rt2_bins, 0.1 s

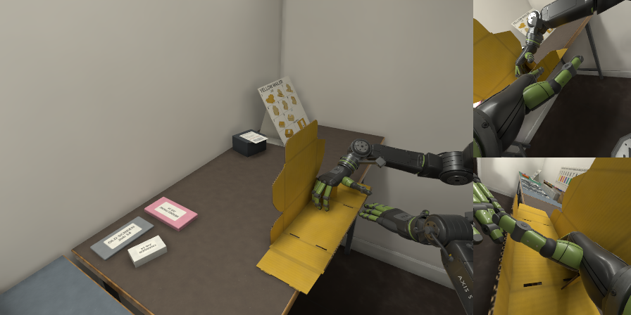R 495 -154 810, 0 40 -92, 60 73 32, 37, tips 123 21 43, 21 65 125, 4 81 125, -12 80 122, -35 58 109. L 316 -66 818, 8 -24 -97, -65 73 -24, 75, tips 109 -59 60, 27 -145 96, 5 -153 102, -11 -137 105, -38 -123 85. Base. Camera 422 644 1396, 41 -79 -46, -90 -44 -4

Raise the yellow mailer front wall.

0 128 128 128 128 128 128 157 128 128 128 128 128 128 129 128 127 128 128 128 128 128 128 129 128 127 128 128 128 57 128 128 128 128 128 128 128 128 128 127 126 126 127 128 128 128 128 128
